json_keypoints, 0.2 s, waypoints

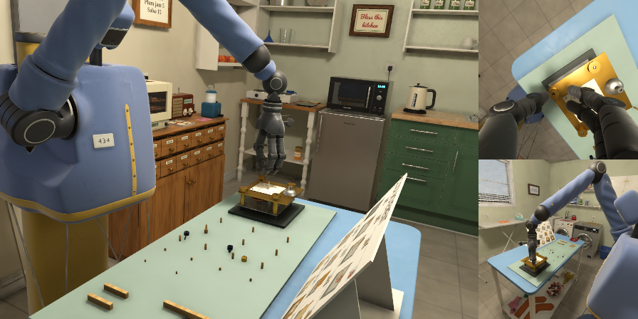R 561 260 132, 0 -1 -100, 87 -50 0, 30, tips 0 -27 177, 15 26 178, -15 26 178. Base. Camera 1141 -782 472, -53 81 -26, 82 57 8
{"arm": {"points": [561.4, 260.7, 251.8, 539.6, 272.3, 131.7, 583.0, 247.5, 131.9], "thumb": [0.0, -27.0, 177.0], "index": [15.2, 25.6, 178.0], "middle": [-15.2, 25.6, 178.0]}, "base": [0.0, 0.0, 0.000]}

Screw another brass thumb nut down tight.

{"arm": {"points": [555.0, 260.5, 252.0, 529.6, 264.8, 132.2, 578.5, 254.1, 131.9], "thumb": [0.0, -26.9, 177.1], "index": [15.2, 25.9, 177.9], "middle": [-15.2, 26.3, 178.4]}, "base": [-0.1, 0.0, 0.000]}
